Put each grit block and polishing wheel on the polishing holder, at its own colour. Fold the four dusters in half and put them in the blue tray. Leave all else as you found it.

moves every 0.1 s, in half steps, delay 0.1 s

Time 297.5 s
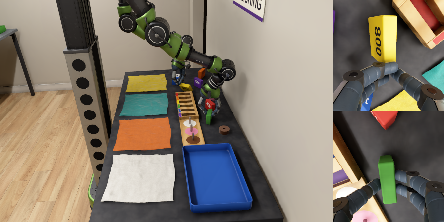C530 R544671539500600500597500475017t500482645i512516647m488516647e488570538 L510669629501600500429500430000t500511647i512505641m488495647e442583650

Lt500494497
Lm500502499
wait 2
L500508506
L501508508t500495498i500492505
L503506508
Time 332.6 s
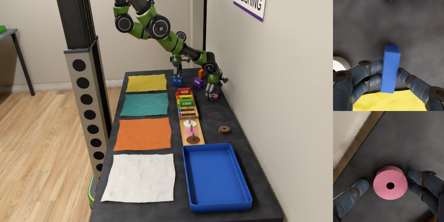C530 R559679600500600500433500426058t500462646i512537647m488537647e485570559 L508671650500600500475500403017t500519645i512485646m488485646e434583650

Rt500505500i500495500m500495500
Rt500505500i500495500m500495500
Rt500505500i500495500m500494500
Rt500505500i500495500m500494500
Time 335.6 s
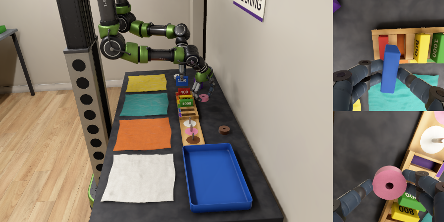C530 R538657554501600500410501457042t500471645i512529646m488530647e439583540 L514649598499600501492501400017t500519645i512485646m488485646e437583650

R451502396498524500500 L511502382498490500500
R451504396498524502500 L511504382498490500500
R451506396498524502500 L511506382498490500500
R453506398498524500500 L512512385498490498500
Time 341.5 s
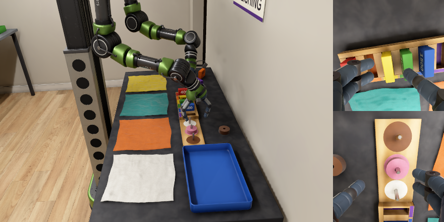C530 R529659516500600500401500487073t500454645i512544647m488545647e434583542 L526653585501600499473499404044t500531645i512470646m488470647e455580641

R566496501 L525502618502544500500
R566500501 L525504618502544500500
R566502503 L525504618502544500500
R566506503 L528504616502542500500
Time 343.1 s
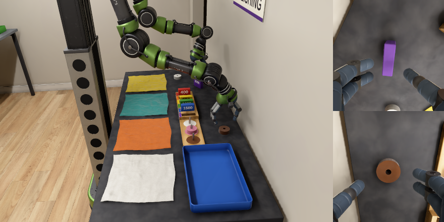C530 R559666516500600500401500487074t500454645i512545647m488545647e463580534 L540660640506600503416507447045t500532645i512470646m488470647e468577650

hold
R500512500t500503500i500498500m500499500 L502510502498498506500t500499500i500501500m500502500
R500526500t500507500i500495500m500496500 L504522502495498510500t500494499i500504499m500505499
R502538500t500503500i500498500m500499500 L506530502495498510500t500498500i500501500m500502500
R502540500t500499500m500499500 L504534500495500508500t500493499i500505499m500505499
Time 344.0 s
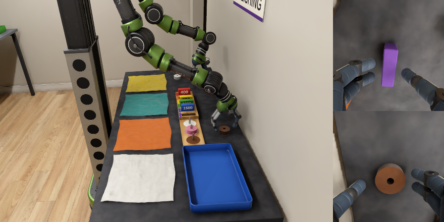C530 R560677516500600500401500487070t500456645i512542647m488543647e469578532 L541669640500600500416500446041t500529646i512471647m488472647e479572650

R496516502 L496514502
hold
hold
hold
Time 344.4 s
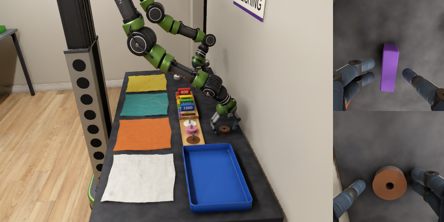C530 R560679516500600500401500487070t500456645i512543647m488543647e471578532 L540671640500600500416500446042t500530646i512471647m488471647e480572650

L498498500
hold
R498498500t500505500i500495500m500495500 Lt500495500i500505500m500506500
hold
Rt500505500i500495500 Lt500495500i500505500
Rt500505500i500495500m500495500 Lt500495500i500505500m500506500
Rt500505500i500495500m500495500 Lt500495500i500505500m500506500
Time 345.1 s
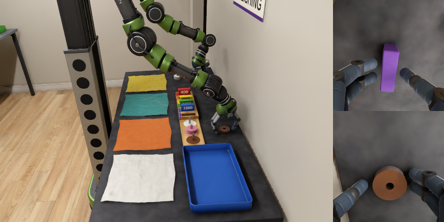C530 R560679516500600500401500487061t500461645i512538647m488539647e471578532 L540671640500600500416500446032t500525646i512476647m488477647e480572650

Rt500505500i500495500m500495500 Lt500495500i500505500m500506500
Rt500505500i500495500m500495500 Lt500495500i500505500m500506500
Rt500505500i500495500m500495500 Lt500495500i500505500m500506500
Rt500505500i500495500m500494500 Lt500497500i500505500m500506500
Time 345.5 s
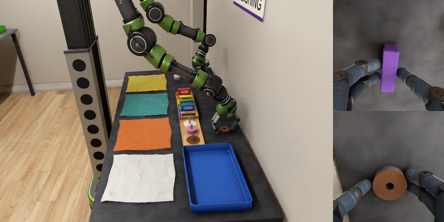C530 R560679516500600500401500487050t500466645i512533647m488534647e471578532 L541671640500600500416500446020t500520646i512481647m488483647e480572650

Rt500505500i500495500m500494500 Lt500500499i500502500m500501499
Rt500501500i500495500m500498500 Lt500494498i500503499m500505498
Rt500501500i500499500m500498499 Lt500489496i500506497m500508496
Rt500506499i500496499m500495499 Lt500486495i500509496m500511496
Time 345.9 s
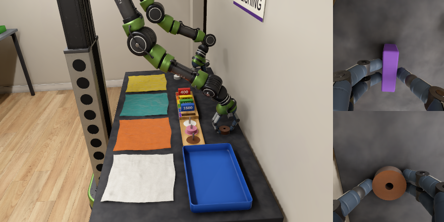C530 R560679516500600500401500487044t500468646i512529647m488530647e471578532 L540671640500600500416500446019t500519646i512483647m488484647e480572650

Rt500511497i500494498m500492498
Rt500514497i500491498m500490498
hold
Rt500512497i500491498m500489497
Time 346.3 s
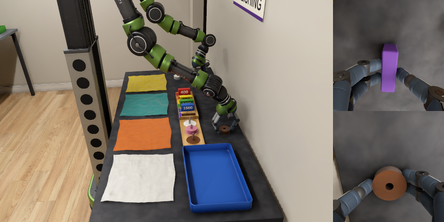C530 R560679516500600500401500487042t500471645i512529647m488530647e471578532 L540671640500600500416500446017t500518645i512483646m488484647e480572650

Ri500490498
hold
hold
R498488500 L498478500500496500500
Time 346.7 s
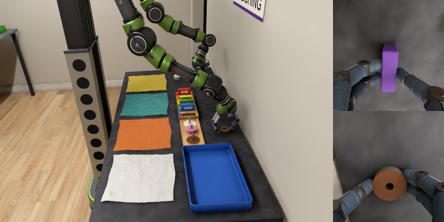C530 R560679516500600500401500487041t500471645i512528647m488530647e471578532 L541671640500600500416500446017t500518645i512483646m488484647e480572650

R496476500 L498454498502492498500
R494462500 L495424492502486496500
R490450497 L490408477502482496500
R488446497 L484412449502474498500
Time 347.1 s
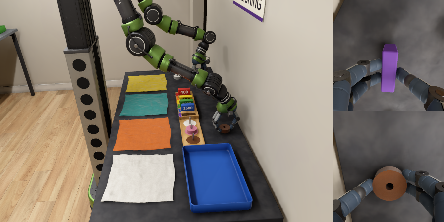C530 R559675516500600500401500487041t500471645i512528647m488530647e467579533 L541663640501600501419502442017t500518645i512483646m488484647e472576650

R486444495 L480430420500468500500
R478448492 L475452398498464502500
R471454488500500498500 L474468388496464504500
R463462483 L474478384496464504500
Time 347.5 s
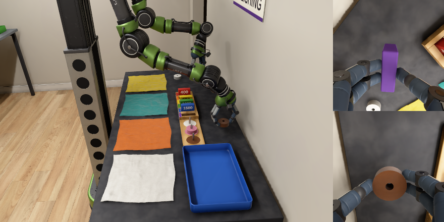C530 R557666515500600500401500487041t500471645i512528647m488530647e460581534 L538652627501600502431502428017t500518645i512483646m488484647e464578647

R455470481 L472486384496464502500
R451478478 L473488382498466500500
R447484478 L471492382498466500500
R447490478 L471494382498466500500
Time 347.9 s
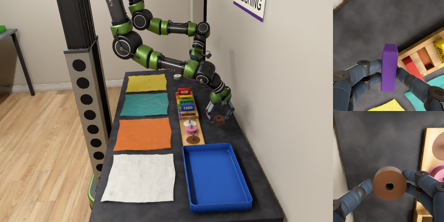C530 R551662512501600500401501487041t500471645i512528647m488530647e454582536 L534649610500600501444501417017t500518645i512483646m488484647e461579644

R447492478 L470496384498466500500
R448496476 L472498384498466500500
R445498478 L472498384498466498500
R445498478 L473500382498466498500
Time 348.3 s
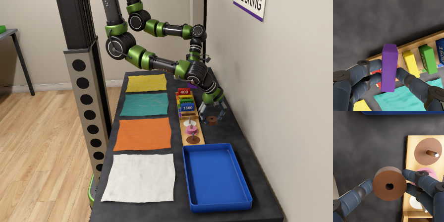C530 R541661507501600500401501487041t500471645i512528647m488530647e445583538 L529649587499600501464501407017t500518645i512483646m488484647e458580639

R445500478 L473500382498466498500
R448500476 L473504382498466500500
R445502478 L472508384498466500500
R447504478 L472514386498466500500
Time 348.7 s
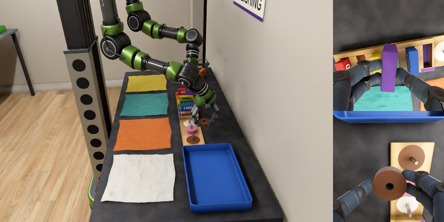C530 R534661504501600500401501487041t500471645i512528647m488530647e441583540 L525649570500600501481501402017t500518645i512483646m488484647e458579635

R447506478 L474520390498468498500
R455510481 L476534410498474498500
R463516485 L483546435498480498500
R475518490 L489550463498488500500
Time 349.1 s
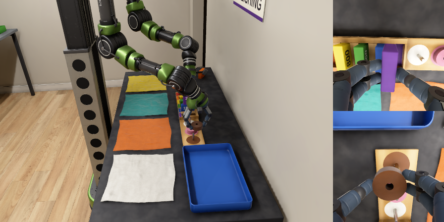C530 R525662500501600500401501487041t500471645i512528647m488530647e437583543 L521654550500600501500501400017t500518645i512483646m488484647e461576625

R482516495 L493546481
R490510499 L496530494
hold
hold
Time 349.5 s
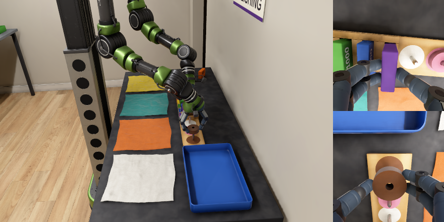C530 R522665498501600500401501487041t500471645i512528647m488530647e436583543 L520661546499600500504501400017t500518645i512483646m488484647e463574622

hold
hold
hold
R498500500
R500504500500500502500 L498502500502502502500
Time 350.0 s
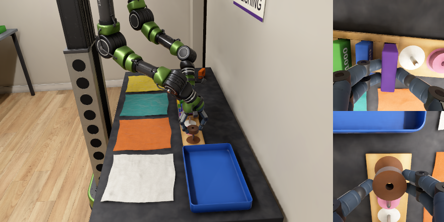C530 R522665499501600500401501487041t500471645i512528647m488530647e436583543 L520661546500600500504500400017t500518645i512483646m488484647e463574622

R500508500498500502500 L498504500502504504500
R500510500 L498506500
R500510500 L498508502502504502500
R498510502 L498506502
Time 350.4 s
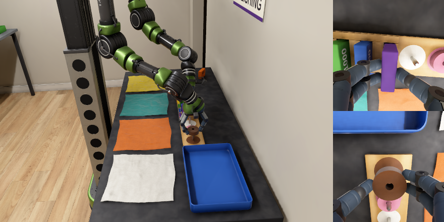C530 R522667498500600499401500487041t500471645i512528647m488530647e437583542 L520663546498600501502501400017t500518645i512483646m488484647e465573620

R498512502 L498506502
R498512502 L498504502
R498512502 L498506502
R498510502 L498506502
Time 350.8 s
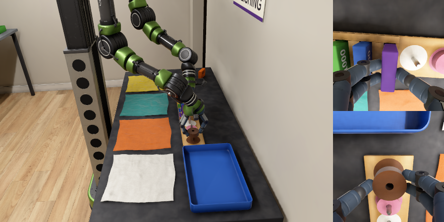C530 R522669498500600499401500487041t500471645i512528647m488530647e438583542 L520664546498600502502502400017t500518645i512483646m488484647e465573619

R498512502 L498506502
R500512502 L498506502
R498512502 L498506502
R498512502 L498506502
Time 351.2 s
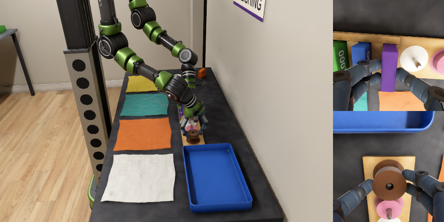C530 R522672498500600499401500487041t500471645i512528647m488530647e438583541 L520665546498600502502502400017t500518645i512483646m488484647e466572619

R498512502 L498504502
R498512502 L498504502
R498512502 L498506502
R498510502 L498506502
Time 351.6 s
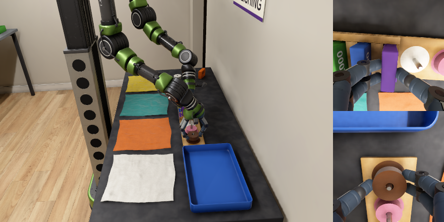C530 R522674498500600499401500487041t500471645i512528647m488530647e439583541 L520666546498600502502502400017t500518645i512483646m488484647e466572618

R498510500 L498506502
R498512502 L500504500
R498512502 L498504502
L498504502
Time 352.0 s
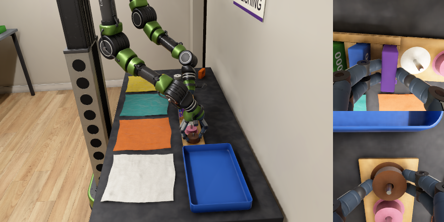C530 R522676498500600499401500487041t500471645i512528647m488530647e440583540 L520667546498600502502502400017t500518645i512483646m488484647e467571618

L498502502
hold
hold
Rt500509498i500492498m500492499 L498496502t500491497i500507498m500509497
R498492500t500504499i500497499m500497499 L498492502t500497499i500503499m500504499
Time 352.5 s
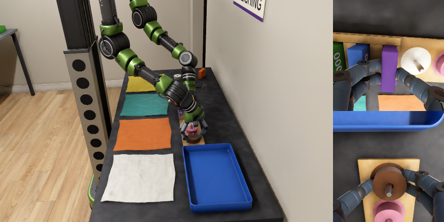C530 R522677498500600499401500487041t500470645i512528647m488530647e440583540 L520668546498600502502502400017t500518645i512483646m488484647e467571617

R498474500500494500500t500499500i500501500m500501500 L498482502t500501500i500499500m500499500
R498454502500486500500t500498500i500502500m500502500 L498468502498500498500t500502500i500498500m500498500
R494430506500474500500t500497500i500503500m500503500 L499450508498498498500t500502500i500497500m500497500
R489418513502464500500t500499500i500501500m500501500 L501438520498496496500t500499500i500500499m500500499
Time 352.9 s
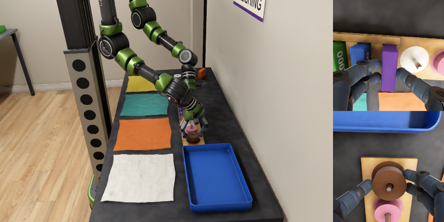C530 R522671498500600499402500480046t500468645i512530647m488532647e439583541 L520663546498600501502501400021t500520645i512481647m488482647e465573620

R480426523502458500500t500499500i500502500m500501500 L505442540498490498500t500503500i500496500m500496500
R472444530502454500500t500499500i500502500 L510456561498486498500t500511500i500489500m500487500
R467464536500452500500 L513470575498484500500m500488500
R463476539500452500500t500499500 L514480581500482500500
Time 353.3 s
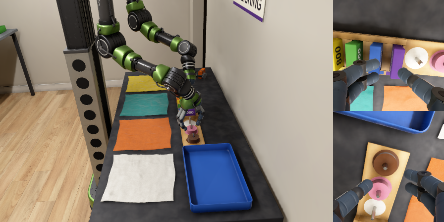C530 R518660503500600500410500456048t500467645i512532647m488533647e435583544 L521655554499600500509500400037t500528645i512473646m488473647e459577629

R461482541500452500500 L516486581500482500500
R459488543502452500500 L516490583500480498500
R459490543502452500500 L516492583500480498500
R459492543502452500500 L516494585500480498500
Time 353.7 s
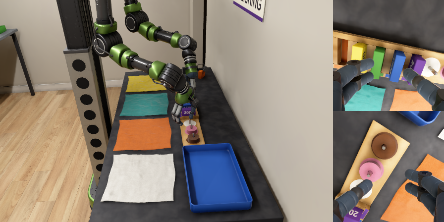C530 R512658509500600500426500433049t500467645i512533647m488533647e431582547 L524653568500600499519499402044t500531645i512470646m488470647e453580636

R457494545500452500500 L516494583502482500500
R459496545500452500500 L516494583502482500500
R457498545500452500500 L516496583500482500500
R457498545500452502500 L516498585500482500500
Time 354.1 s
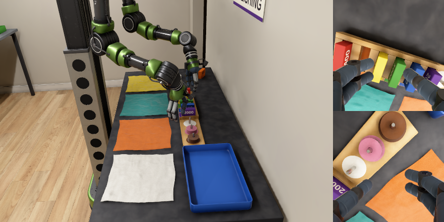C530 R505658517500600500447500415049t500467645i512533647m488533647e427582550 L527653581500600500530500405044t500531645i512470646m488470647e449582642

R457500545500452502500 L516498583500482500500
R456500547500452500500 L516498583502480500500
R457500545502452500500 L516498583502480498500
R457500545502452500500 L516498583502480498500
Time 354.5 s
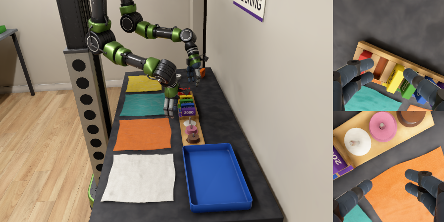C530 R498658524500600500473500404049t500467645i512533647m488533647e422581551 L531653595500600500540500408044t500531645i512470646m488470647e446582646

R457500545500452500500 L516498583500482500500
R456502547500452500500 L516500583500482500500
R456502547500452502500 L516500583500482500500
R459502545502452500500 L516500583500480500500
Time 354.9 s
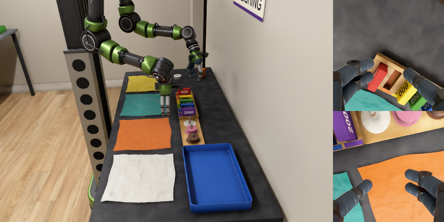C530 R491658532500600500500500400049t500467645i512533647m488533647e417579552 L534653609500600499550500413044t500531645i512470646m488470647e443583648

R459502545500452500500 L516500583502480500500
R459504545500452500500 L516500583502480500500
R458504547500452500500 L516500581502482498500
R459504545502452500500 L516500581500482498500
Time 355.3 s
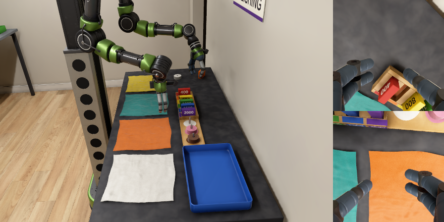C530 R485659539500600499528499404049t500467645i512533647m488533647e412578550 L537653623500600500559500420044t500531645i512470646m488470647e442583649

R461504545502452500500 L514500583500482500500
R461504545500452502500 L514500583500480500500
R462506547500452500500 L516500583502480500500
R462506547500454500500 L516502581502482500500
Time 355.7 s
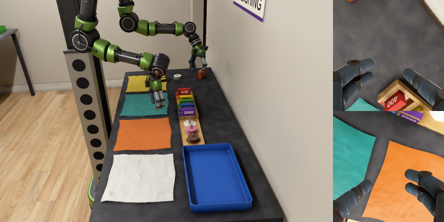C530 R479659547500600500553500415049t500467645i512533647m488533647e407577545 L540653637500600499568499427044t500531645i512470646m488470647e443583650

R462508547502454500500 L516502581502482500500
R462508547502452500500 L516502581502482500500
R464508548502452500500 L518502584500480498500
R464508548500452500500 L516502583500480500500
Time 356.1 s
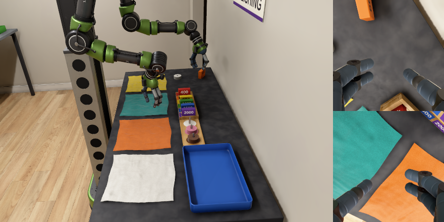C530 R473661555500600500574500433049t500467645i512533647m488533647e405576537 L543653651500600500575500434044t500531645i512470646m488470647e445582652

R464508548500452500500 L516504583500482500500
R464510548500452500500 L516502581502482500500
R466510548502452500500 L516504581502482500500
R467510546502454500500 L516506579502482500500
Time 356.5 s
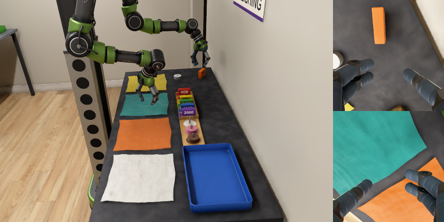C530 R467662563500600499590500456049t500467645i512533647m488533647e407576528 L546654664500600499582500443044t500531645i512470646m488470647e449582654

R469508542502458502500 L515512573502484500500
R471506538500462502500 L512516561500486500500
R478506530500470500500 L509516547500490498500
R482504523500478500500 L504516534
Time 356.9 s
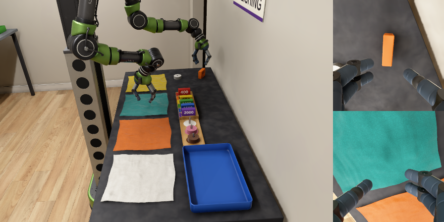C530 R463664570500600499598500478049t500467645i512533647m488533647e413577522 L549657675500600499587500450044t500531645i512470646m488470647e454581657

R489502513502486500500 L501510520502496498500
R494500506 L499504510502498500500
L498500502
hold
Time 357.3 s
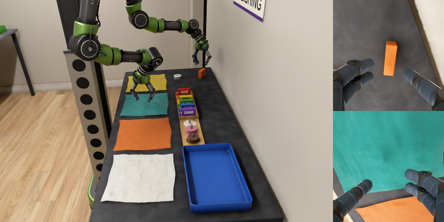C530 R462664572500600500599500484049t500467645i512533647m488533647e414577521 L549658678500600500587500451044t500531645i512470646m488470647e455581658

hold
hold
hold
R498500498
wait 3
L500518498m500501500
L500536496t500496499i500503499m500503499
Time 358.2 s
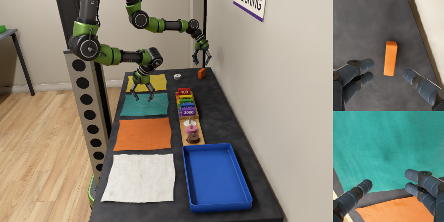C530 R462664571500600500599500484049t500467645i512533647m488533647e414577521 L549658678500600500587500451044t500531645i512470646m488470647e455581658

L500550496t500499500i500500501m500501500
R500500500 L500554496t500496500i500503500m500503500
L500548498t500501500i500500501m500499500
L498538498t500501500
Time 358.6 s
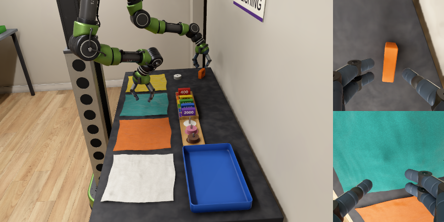C530 R462664571500600500599500484049t500467645i512533647m488533647e414577521 L549666677500600500587500451040t500529645i512471647m488472647e459580659

L498522500m500499500
hold
L498502500
hold
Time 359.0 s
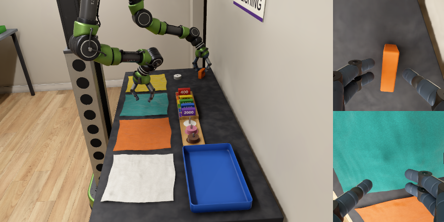C530 R462664571500600500599500484049t500467645i512533647m488533647e414577521 L549670677500600500587500451042t500530645i512471647m488471646e460579659

hold
Lt500496500i500506499m500505500
hold
Lt500496500m500505500
Lt500496500i500505500m500505500
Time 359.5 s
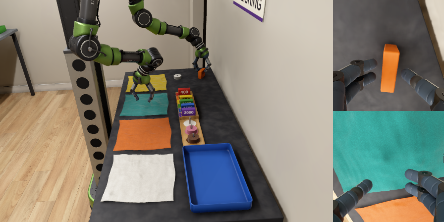C530 R462664571500600500599500484049t500467645i512533647m488533647e414577521 L549671677500600500587500451034t500527645i512476646m488475646e460579659

Lt500496500m500505500
Lt500496500i500504500m500505500
Lt500496500i500504500m500505500
Lt500496500i500504500m500505500
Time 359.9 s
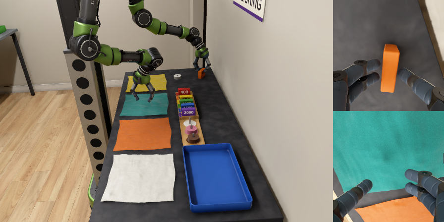C530 R462664571500600500599500484049t500467645i512533647m488533647e414577521 L549671677500600500587500451025t500522645i512480646m488480646e460579659

Lt500496500i500504500m500505500
Lt500496500i500504500m500505500
Lt500501500i500504500m500501500
Lt500498499i500501499m500502499
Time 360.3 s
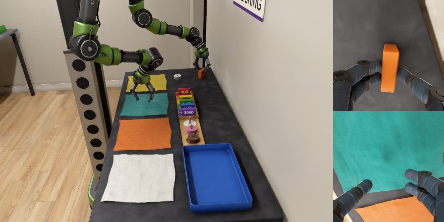C530 R462664571500600500599500484049t500467645i512533647m488533647e414577521 L549671677500600500587500451019t500520646i512483647m488484647e460579659

Lt500493498i500504499m500505498
Lt500488496i500506497m500508497
Lt500488496i500508497m500509497
Li500509497
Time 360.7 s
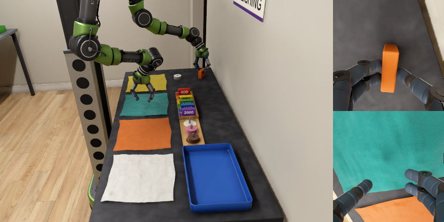C530 R462664571500600500599500484049t500467645i512533647m488533647e414577521 L549671677500600500587500451017t500518645i512484646m488484646e460579659

hold
hold
L498478500498504500500
L498454498498508500500
L495426492500514500500
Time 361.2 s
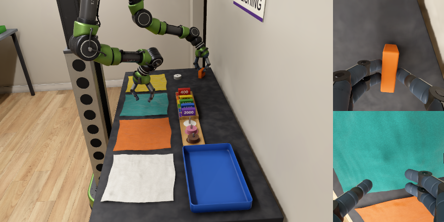C530 R462664571500600500599500484049t500467645i512533647m488533647e414577521 L549669677500600500587500450017t500518645i512484646m488484646e460579659

L489412479500520500500
L479418452500526500500
L471434426500530500500
L463454405500534500500
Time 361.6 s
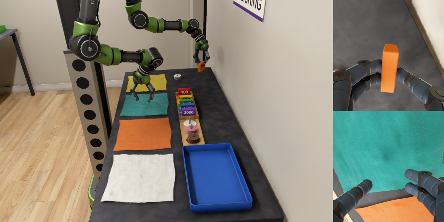C530 R462664571500600500599500484049t500467645i512533647m488533647e414577521 L547655671500600500579500439017t500518645i512484646m488484646e452581656

L459466397500536500500
L458476395500536500500
L458482393498534500500
L458486393498534500500
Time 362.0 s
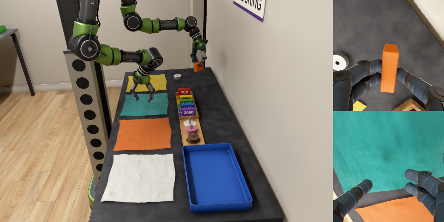C530 R462664571500600500599500484049t500467645i512533647m488533647e414577521 L540650654500600500565500424017t500518645i512484646m488484646e444583652

L458488391498534500500
L458490391498534500500
L456492391500534500500
L458494393500532500500
